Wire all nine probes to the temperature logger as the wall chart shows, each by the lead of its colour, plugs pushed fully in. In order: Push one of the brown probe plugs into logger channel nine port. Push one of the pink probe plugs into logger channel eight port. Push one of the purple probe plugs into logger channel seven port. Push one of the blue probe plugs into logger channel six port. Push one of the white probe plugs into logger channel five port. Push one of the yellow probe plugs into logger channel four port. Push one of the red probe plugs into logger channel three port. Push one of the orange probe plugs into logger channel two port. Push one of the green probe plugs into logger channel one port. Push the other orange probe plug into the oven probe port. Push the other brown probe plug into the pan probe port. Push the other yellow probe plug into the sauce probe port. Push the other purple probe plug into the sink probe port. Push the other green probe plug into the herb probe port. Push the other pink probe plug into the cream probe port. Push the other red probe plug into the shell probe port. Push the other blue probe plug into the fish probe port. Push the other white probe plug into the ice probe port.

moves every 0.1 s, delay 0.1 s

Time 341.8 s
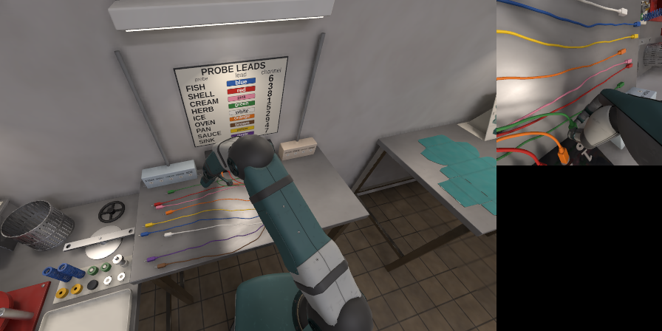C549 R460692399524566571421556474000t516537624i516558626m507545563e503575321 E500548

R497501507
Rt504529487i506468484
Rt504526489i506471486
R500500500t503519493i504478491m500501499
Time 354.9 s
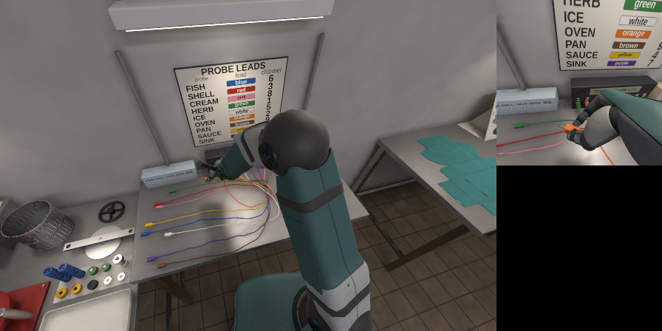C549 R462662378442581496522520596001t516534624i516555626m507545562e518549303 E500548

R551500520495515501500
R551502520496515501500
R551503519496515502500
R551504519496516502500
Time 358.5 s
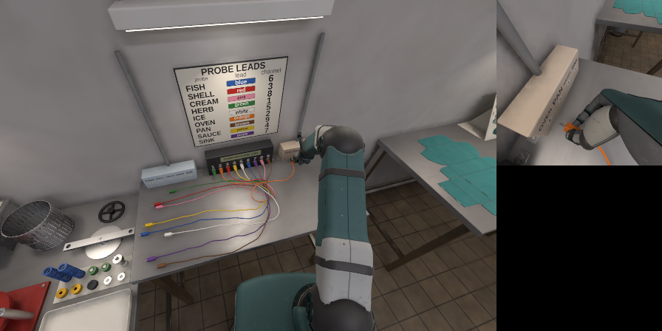C549 R560692429445575537583551521002t518533624i516556626m507545562e555580336 E500548

R498499508501498499500
R498499509
R498500507501499500500t500516495
R498500506
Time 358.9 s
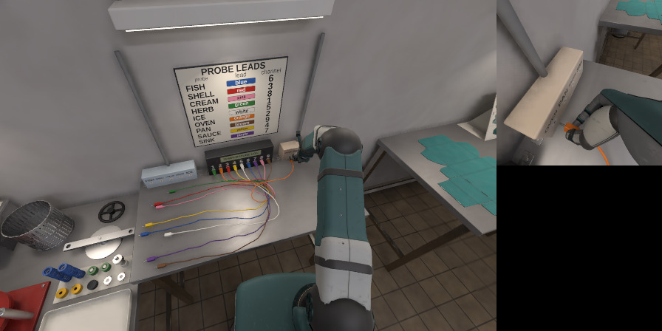C549 R559692432445575536583551523002t518533624i516556626m507545562e555582337 E500548

R499499505
R499500505
R499500505
R499500505
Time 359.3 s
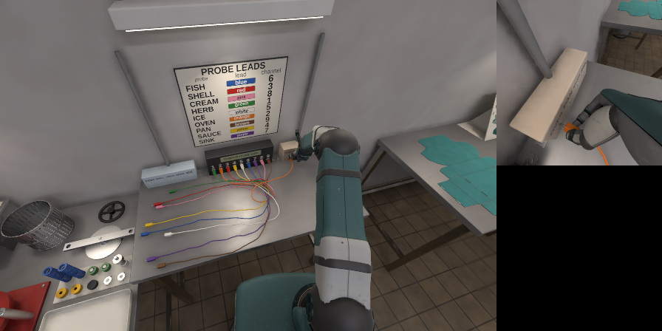C549 R558692434444575536583550523002t517533624i516556626m507545562e555583338 E500548

R499500505
Rt502519493i504481491
Rt503522492i504477490
Rt504525490i505475488
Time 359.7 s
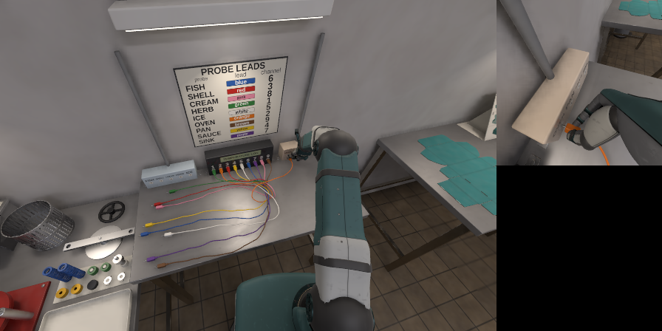C549 R558692436444575536583551523002t516534624i516556626m507545562e554585338 E500548

Rt504528488i506472486
R499499502t504532485i506468482
R498499503t505532485
R496498505
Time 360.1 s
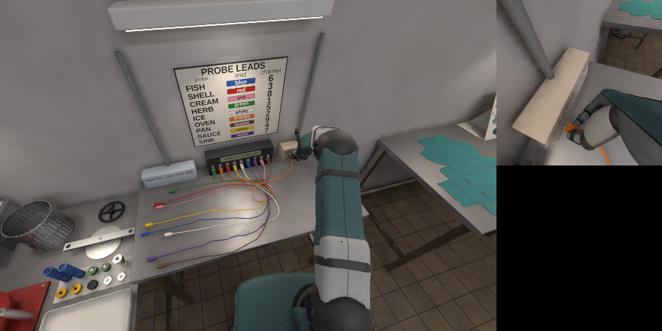C549 R558692436444575536583551523001t516535624i516556626m507545562e554585338 E500548

R495498506
R496498506500500500500
R496498508
R495498509
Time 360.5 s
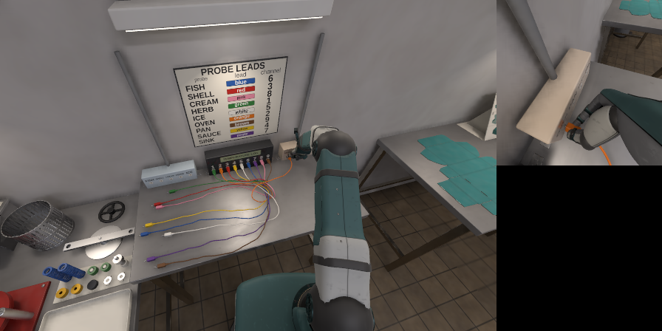C549 R557692437444575536583551523000t516535624i516556626m507545562e554585339 E500548

R493499509
R494499508
R495498506t506529487
hold
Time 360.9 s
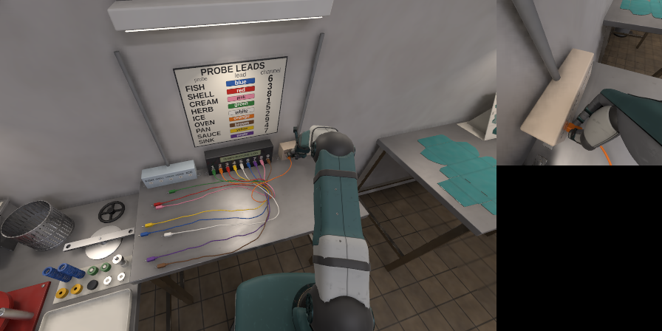C549 R556692439444575536583552523000t515536623i516557626m507545562e553587339 E500548

hold
R495499506501499500500
R496499504t503515495i503482493
R498499501501500500500t501500500i500499500
R499500500t500498500i500502500
R500500500t500496500i500503500
R500500500500500500500t500493500i499507499m500500502
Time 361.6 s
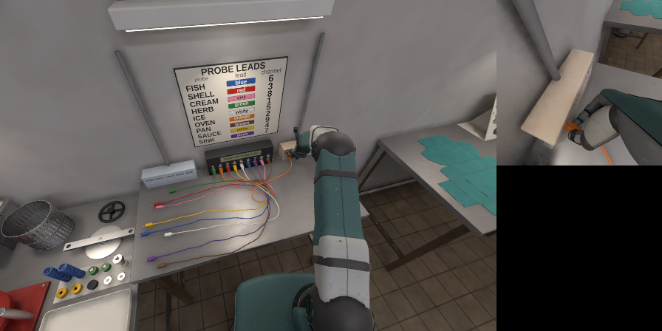C549 R557691438444574536583551523003t514535624i515560627m507545562e554586339 E500548

Ri499506498m500499507
Rt501497501i500504499m500499505
Ri500501500m500499507
R503496497500501500500t500498500i500501500m499500505
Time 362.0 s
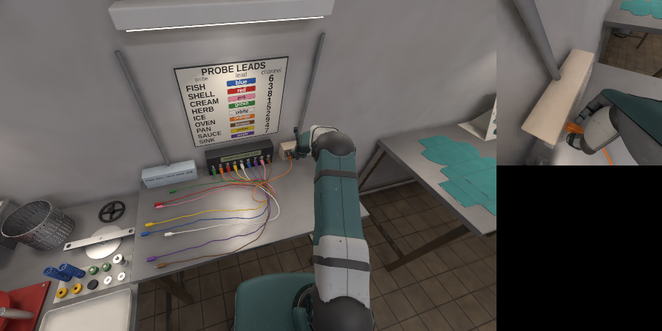C549 R557691438444574536583551523011t515528624i515566625m507544567e554586339 E500548

R508487493t500498500m499500505
R511476486501501499500
R510469480502500499500m500500502
R504466474503499498500
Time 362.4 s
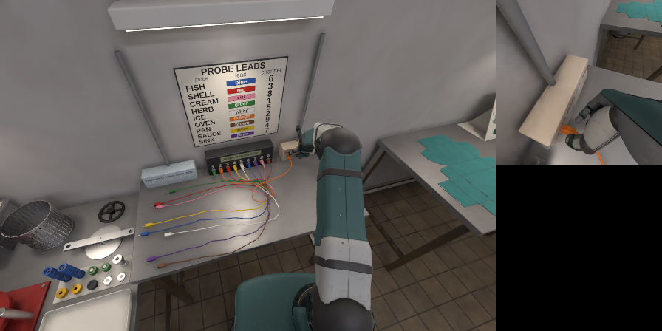C549 R560686435445574538583551522013t515527624i515567625m506544573e555580336 E500548

R497466468504497498500
R487473464504495497500
R474486463503493498500
R465496465503491498500
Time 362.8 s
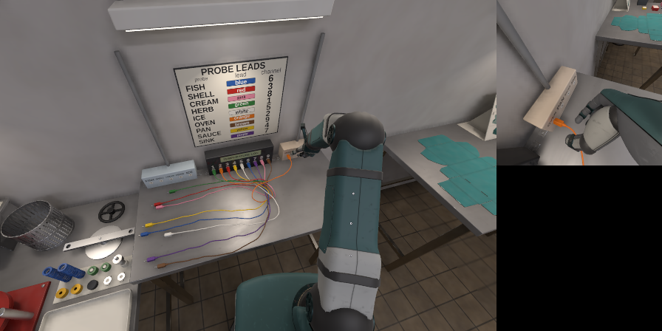C549 R559672421446574540584546529014t515527624i515567625m506543574e554562324 E500548

R461501466503490498500
R460502466503490498500
R460502466504490498500
R459502467504489498500
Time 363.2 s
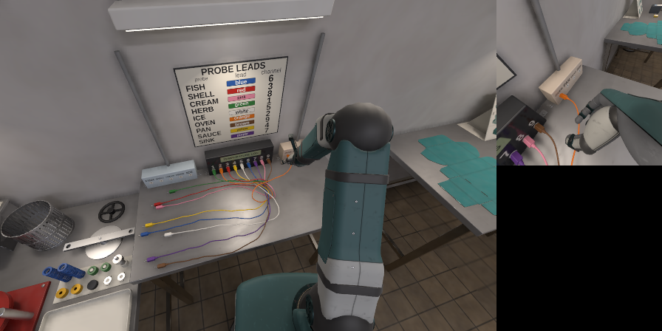C549 R543671406443574536581541543014t515527624i515567625m506543574e548554316 E500548

R459503467503489498500
R458503467503488498500
R457502468504488498500
R456502470504487499500
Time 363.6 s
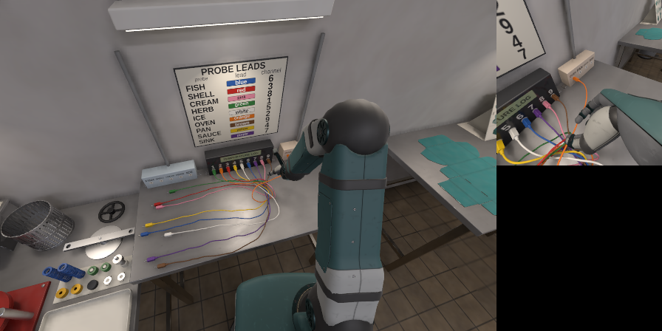C549 R527672390440574531573536558014t515527624i515567625m506543574e541549311 E500548

R455503471504487499500
R454502472504486499500
R453502472504485499500
R453502473505485499500
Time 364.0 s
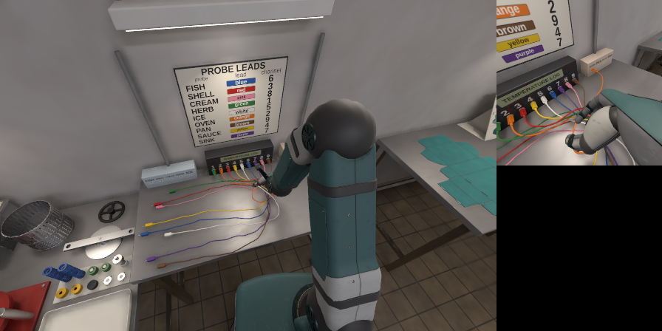C549 R508673377436573523561530574014t515527624i515567625m506543574e534548307 E500548

R453503474505485500500
R453502473504485500500
R453502472504485500500
R453502471504485500500
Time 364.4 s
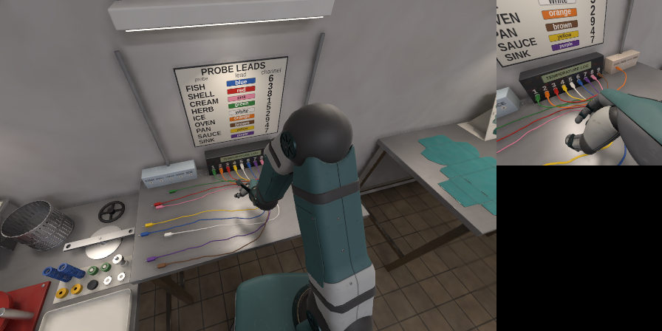C549 R489674365433573513543523587014t515527624i515567625m506543574e525548305 E500548

R454503470504485500500
R455502469504485501500
R456502468504485501500
R458502466504485501500
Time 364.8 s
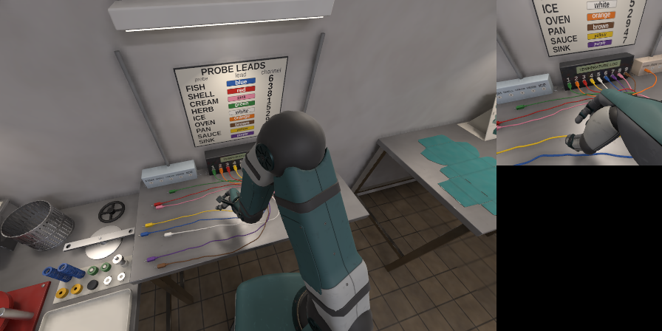C549 R470675352431573503522517596014t515527624i515567625m506543574e515550302 E500548

R459502464504485501500
R460502463504485501500
R461502462504485501500
R463504461504486502500
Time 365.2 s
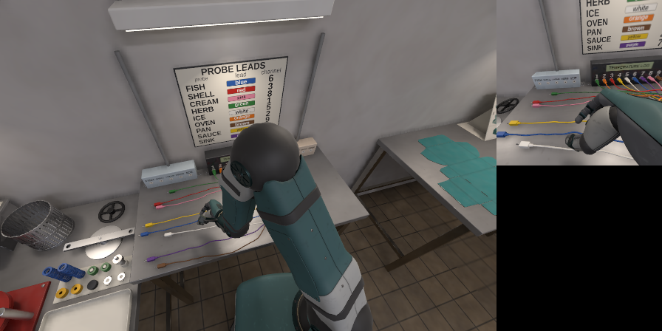C549 R455676339432573493502511599014t515527624i515567625m506543574e506552298 E500548

R465508459504486502500
R469514461504486502500
R474520465504488502500
R484521470503491502500
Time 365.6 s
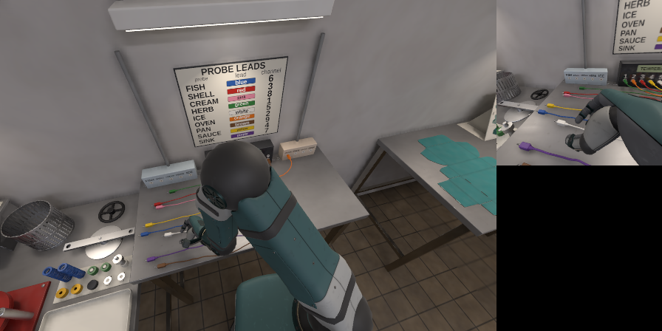C549 R439680320433572482478503598014t515527624i515567625m506543574e495556293 E500548

R495519474502493501500
R502515479501495501500
R502510485500497501500
R501506491
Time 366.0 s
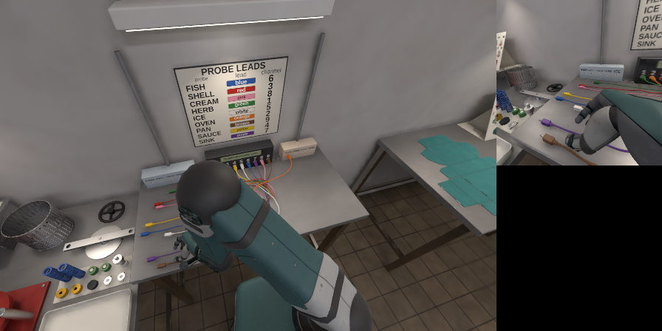C549 R436688308434572478467499595014t515527624i515567625m506543574e486565292 E500548

hold
hold
hold
hold
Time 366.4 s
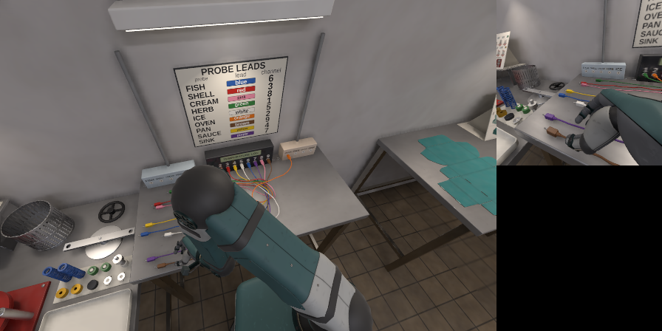C549 R436689306434571477466500594014t515527624i515567625m506543574e484566291 E500548

hold
hold
R500500500
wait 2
R492505498500498500500
R484511496500497500500
R480515495500497500500
R478516495500497500500
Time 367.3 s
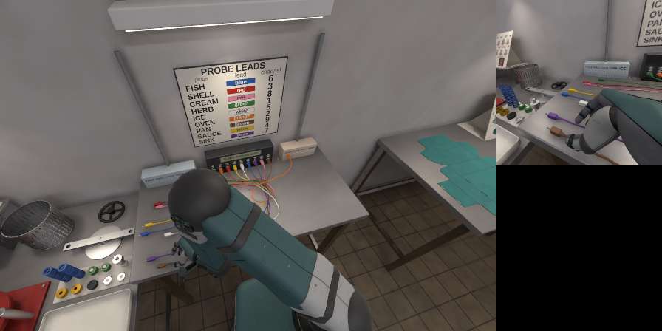C549 R433692305434571475464499593014t515527624i515567625m506543574e482569291 E500548

R480515496500497500500
R484513496500497500500
R488511496
R491508498500499500500
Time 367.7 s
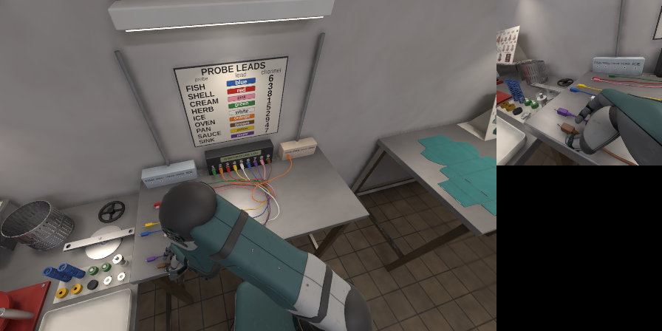C549 R424698303436571472460499592014t515527624i515567625m506543574e477575290 E500548

R495504499
Rt499501500
Rt499510498i501491498m500500499
Rt501521494i503480494m500500497
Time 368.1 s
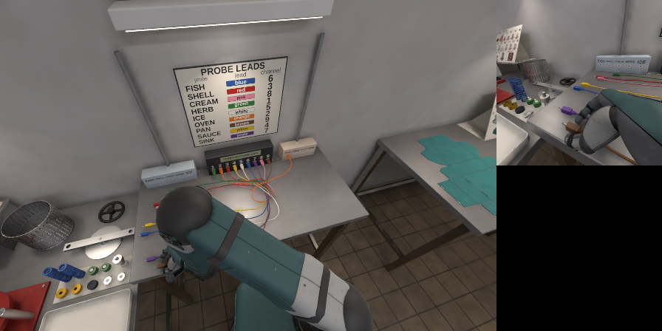C549 R421700302436571471459499591013t517527624i515567625m506543574e475577289 E500548

Rt502531488i505471488
Rt501526488i504476489m500500497
Rm500500497
Rt501525489m500500497
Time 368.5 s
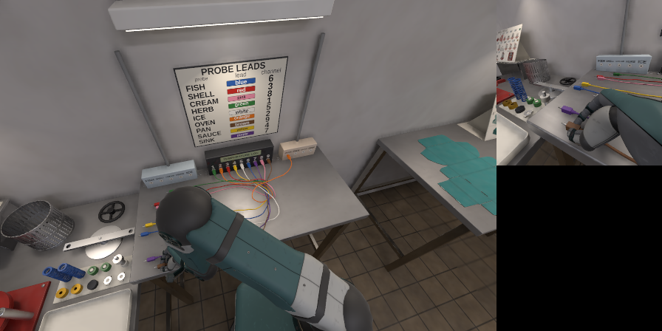C549 R421700302436571471459500591000t518536622i516558623m506544571e475578289 E500548

Ri504476489m500500497
Ri504475488m500500497
hold
R499495501m500500497
